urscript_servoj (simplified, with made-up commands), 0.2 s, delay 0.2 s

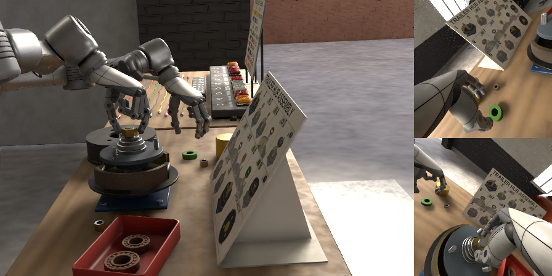R joints 104 45 -81 121 71 -86 103, 594 6 168, -1 -1 -100, 100 -4 -1, 20, tips 14 25 134, 16 75 135, 7 48 69, -11 45 62. L joints 61 63 -47 105 72 -67 25, 710 256 79, 0 0 -100, -87 49 0, 54, tips 13 -16 134, 25 -86 136, 6 -86 136, -11 -43 72. Torso joints 543. Base. Camera 788 -1104 487, -2 95 -30, 100 1 -4
right: servoj([1.8194, 0.7801, -1.4149, 2.1152, 1.2348, -1.5093, 1.7916])
right: rq_move(206)
right: set_thumb([0.014, 0.025, 0.134])
right: set_index([0.016, 0.075, 0.135])
right: set_middle([0.007, 0.048, 0.069])
right: set_ring([-0.011, 0.045, 0.062])
left: servoj([1.0701, 1.1004, -0.8268, 1.8372, 1.2506, -1.1709, 0.4310])
left: rq_move(123)
left: set_thumb([0.013, -0.016, 0.134])
left: set_index([0.025, -0.086, 0.136])
left: set_middle([0.006, -0.086, 0.136])
left: set_ring([-0.011, -0.043, 0.072])
set_torso([0.543])
set_base([0.000, 0.000, 0.0000])

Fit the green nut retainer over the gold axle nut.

right: servoj([1.6860, 0.9363, -1.3091, 2.0790, 1.4210, -0.9977, 0.7359])
right: rq_move(194)
right: set_thumb([0.014, 0.022, 0.133])
right: set_index([0.016, 0.079, 0.135])
right: set_middle([0.006, 0.047, 0.079])
right: set_ring([-0.011, 0.043, 0.070])
left: servoj([1.0679, 1.1007, -0.8270, 1.8363, 1.2501, -1.1689, 0.4294])
left: set_middle([0.006, -0.085, 0.135])
left: set_ring([-0.010, -0.043, 0.071])
set_torso([0.544])
set_base([0.000, 0.000, -0.0002])
